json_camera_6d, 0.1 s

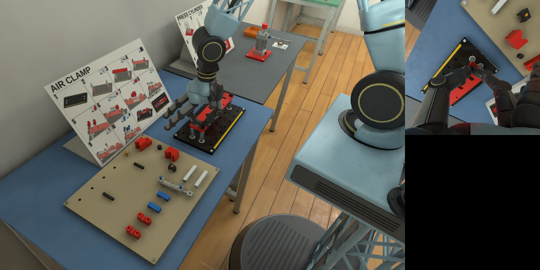R 1 -48 914, -5 72 69, -98 9 -17, 1, tips 0 -14 176, 30 124 157, 0 10 177, -30 124 157. Camera 1547, 5 -73 -68
{"arm": {"position": [0.001, -0.048, 0.914], "rotation": [0.180, 0.685, -0.706, -0.982, 0.085, -0.168], "gripper": 0.001, "thumb": [0.000, -0.014, 0.176], "index": [0.030, 0.124, 0.157], "middle": [0.000, 0.010, 0.177], "ring": [-0.030, 0.124, 0.157]}}

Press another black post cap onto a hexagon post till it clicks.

{"arm": {"position": [0.002, -0.040, 0.921], "rotation": [0.181, 0.684, -0.707, -0.982, 0.087, -0.167], "gripper": 0.000, "thumb": [0.000, -0.007, 0.173], "index": [0.030, 0.118, 0.163], "middle": [0.000, 0.001, 0.175], "ring": [-0.030, 0.119, 0.162]}}
